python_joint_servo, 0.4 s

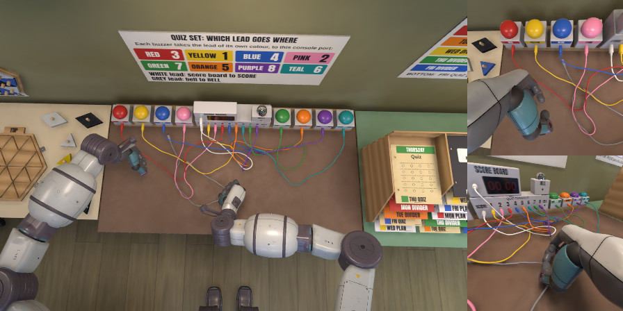R joints 88 27 -100 109 20 -91 145, 677 20 19, 31 29 -91, 70 -72 1, 0, tips 26 46 133, 29 63 136, 9 56 79. L joints 100 55 -90 80 93 -76 59, 743 346 120, -49 -45 -75, -67 -36 65, 10, tips 24 -36 133, 26 -80 135, 9 -55 93. Torso joints 492. Base. Camera 558 -4 1236, 22 0 -98, 2 -100 1
right.servo_j([1.531, 0.478, -1.746, 1.907, 0.347, -1.584, 2.534])
right.gripper.move(0.000)
right.move_thumb(0.026, 0.046, 0.133)
right.move_index(0.029, 0.063, 0.136)
right.move_middle(0.009, 0.056, 0.079)
left.servo_j([1.749, 0.953, -1.573, 1.401, 1.615, -1.320, 1.032])
left.gripper.move(0.010)
left.move_thumb(0.024, -0.036, 0.133)
left.move_index(0.026, -0.080, 0.135)
left.move_middle(0.009, -0.055, 0.093)
torso.move(0.492)
base.move(0.000, 0.000, 0.000)

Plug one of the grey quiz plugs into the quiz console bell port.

right.servo_j([1.551, 0.641, -1.787, 2.019, 0.314, -1.458, 2.468])
right.move_thumb(0.025, 0.051, 0.131)
right.move_index(0.029, 0.058, 0.132)
left.gripper.move(0.011)
left.move_index(0.025, -0.080, 0.136)
